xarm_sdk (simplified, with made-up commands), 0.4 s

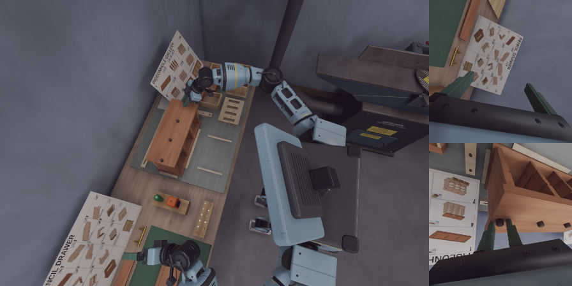R 698 -333 240, 54 29 -79, -50 87 -2, 24. L 598 382 342, 84 28 -46, 44 15 89, 110. Base. Camera 338 213 1182, 13 -36 -92, -96 -28 -3
right.set_servo_cartesian([698.2, -332.9, 239.9, -178.5, 38.1, -149.1])
right.set_gripper_position(188)
left.set_servo_cartesian([597.6, 382.3, 341.9, 117.4, 0.2, 108.7])
left.set_gripper_position(849)
base.move(0.0, 0.0, 0.0)

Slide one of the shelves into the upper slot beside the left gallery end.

right.set_servo_cartesian([694.8, -333.8, 253.0, -177.5, 38.1, -148.4])
left.set_servo_cartesian([597.6, 382.3, 342.2, 117.4, 0.3, 108.7])
base.move(0.0, -0.1, 0.0)
